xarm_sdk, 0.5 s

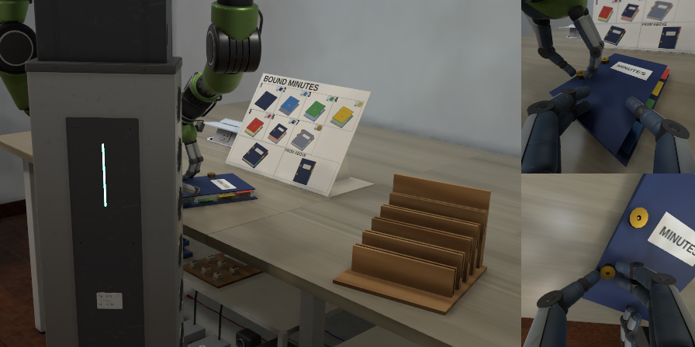R 445 -71 45, -2 -3 -100, -54 -84 4, 21, tips 0 -19 144, 12 19 146, -12 18 146. L 341 -85 42, 84 -40 -37, -48 -87 -15, 50, tips 0 34 146, 12 -33 147, -12 -33 147. Base. Camera -1341 -254 565, 96 -1 -28, -1 -100 2
right.set_servo_cartesian([445.5, -71.5, 45.4, 177.6, 0.0, -32.9])
right.set_gripper_position(139)
right.move_thumb(0.0, -19.1, 143.6)
right.move_index(11.5, 18.8, 146.0)
right.move_middle(-11.5, 18.4, 145.8)
left.set_servo_cartesian([340.8, -84.7, 42.0, -157.6, -66.7, -49.6])
left.set_gripper_position(336)
left.move_thumb(0.0, 34.1, 145.5)
left.move_index(11.5, -32.8, 146.7)
left.move_middle(-11.5, -32.8, 146.6)
base.move(0.0, 0.0, 0.0)

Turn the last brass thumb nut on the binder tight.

right.set_servo_cartesian([445.9, -70.5, 45.7, 177.9, -0.2, 42.8])
right.set_gripper_position(192)
right.move_thumb(0.0, -24.3, 145.1)
right.move_index(11.5, 21.9, 146.4)
right.move_middle(-11.5, 21.9, 146.8)
left.set_servo_cartesian([340.1, -81.9, 36.7, -156.1, -65.6, -51.0])
left.set_gripper_position(357)
left.move_thumb(0.0, 37.2, 145.5)
left.move_index(11.5, -32.9, 146.7)
left.move_middle(-11.5, -32.9, 147.1)
base.move(0.0, 0.1, 0.0)
